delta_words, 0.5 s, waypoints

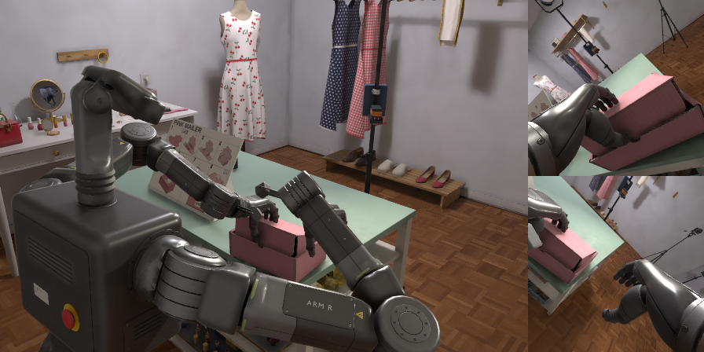R 128 524 900, 9 99 15, 51 -17 84, 64, tips 15 7 124, 22 86 125, 4 86 125, -13 86 122, -28 89 109. L 5 603 1108, 23 93 29, -57 37 -73, 65, tips 15 -6 125, 21 -86 126, 5 -87 125, -13 -84 122, -27 -86 110. Base. Camera 1516, 0 37 93, 100 0 0

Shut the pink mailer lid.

R right 0 open 1t500500500i500500500m500501500l500500500 L left 1 down 7 near 1 tipnear 9 tipleft 7 open 1t500500500i500500500m500499500r500498500l500499500 B500500500
